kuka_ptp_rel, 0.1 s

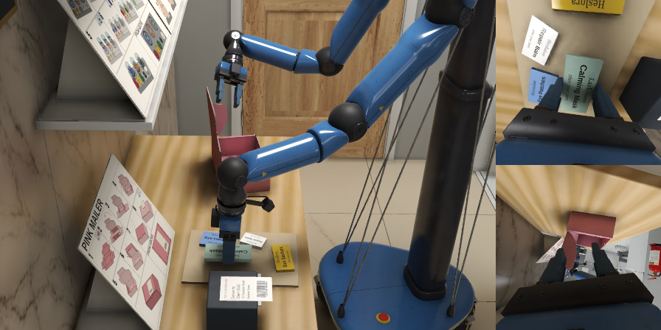R joints 20 19 86 57 -102 -108, 568 -195 143, 20 80 -57, -93 -3 -37, 50. L joints 20 43 45 1 -85 -31, 645 418 44, 5 0 -100, 18 98 0, 55. Torso joints 715. Base. Camera 795 1629 1061, -13 -83 -53, -99 15 1

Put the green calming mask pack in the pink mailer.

R: PTP_REL {A1 -0.03, A2 0.04, A3 -0.07, A4 -0.02, A5 0.03, A6 0.00}
L: PTP_REL {A1 -1.12, A2 -2.60, A3 6.76, A4 -0.07, A5 -4.06, A6 1.90}
L: GRIP(47.2)
